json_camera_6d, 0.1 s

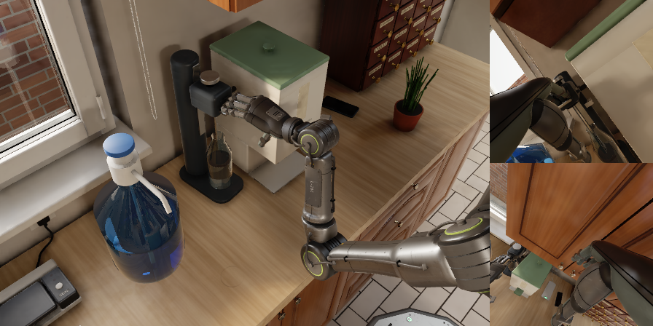R 289 -553 889, 1 69 72, -69 -52 50, 114, tips 18 -13 147, 25 124 148, 5 125 149, -15 125 145, -33 123 122. L 8 -109 1219, -50 23 84, 58 80 13, 114, tips 18 13 147, 25 -125 148, 5 -126 149, -15 -125 144, -33 -123 122. Camera 2015, -1 -69 -72
{"right": {"position": [0.289, -0.553, 0.889], "rotation": [-0.722, 0.504, -0.474, -0.692, -0.517, 0.503], "gripper": 0.114, "thumb": [0.018, -0.013, 0.147], "index": [0.025, 0.124, 0.148], "middle": [0.005, 0.125, 0.149], "ring": [-0.015, 0.125, 0.145], "little": [-0.033, 0.123, 0.122]}, "left": {"position": [0.008, -0.109, 1.219], "rotation": [0.641, -0.555, 0.530, 0.585, 0.800, 0.132], "gripper": 0.114, "thumb": [0.018, 0.013, 0.147], "index": [0.025, -0.125, 0.148], "middle": [0.005, -0.126, 0.149], "ring": [-0.015, -0.125, 0.144], "little": [-0.033, -0.123, 0.122]}}

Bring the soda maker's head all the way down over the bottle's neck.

{"right": {"position": [0.287, -0.553, 0.890], "rotation": [-0.722, 0.505, -0.474, -0.692, -0.517, 0.504], "gripper": 0.114, "thumb": [0.018, -0.013, 0.147], "index": [0.025, 0.124, 0.148], "middle": [0.005, 0.125, 0.149], "ring": [-0.015, 0.125, 0.145], "little": [-0.033, 0.123, 0.122]}, "left": {"position": [0.007, -0.072, 1.258], "rotation": [0.641, -0.555, 0.530, 0.590, 0.798, 0.123], "gripper": 0.114, "thumb": [0.018, 0.013, 0.147], "index": [0.025, -0.124, 0.149], "middle": [0.005, -0.124, 0.149], "ring": [-0.015, -0.124, 0.145], "little": [-0.033, -0.123, 0.123]}}
